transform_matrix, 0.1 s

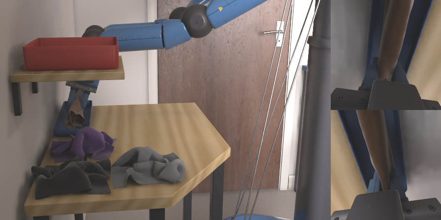R 754 -92 58, 31 5 -95, 95 0 31, 19. L 753 56 57, 30 -6 -95, -95 0 -30, 29. Base. Camera 638 1354 402, -13 -96 -27, -99 13 0
right matrix: -0.015 0.951 0.309 0.754 0.999 -0.001 0.051 -0.092 0.049 0.309 -0.950 0.058; gripper: 0.019
left matrix: -0.013 -0.953 0.303 0.753 -0.998 -0.004 -0.055 0.056 0.054 -0.303 -0.951 0.057; gripper: 0.029
base: 0.000 0.000 0.000

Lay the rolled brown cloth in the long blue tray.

right matrix: -0.013 0.951 0.310 0.755 0.999 -0.002 0.049 -0.092 0.047 0.310 -0.950 0.057; gripper: 0.010
left matrix: -0.020 -0.954 0.300 0.753 -0.999 0.004 -0.053 0.056 0.049 -0.301 -0.952 0.055; gripper: 0.021
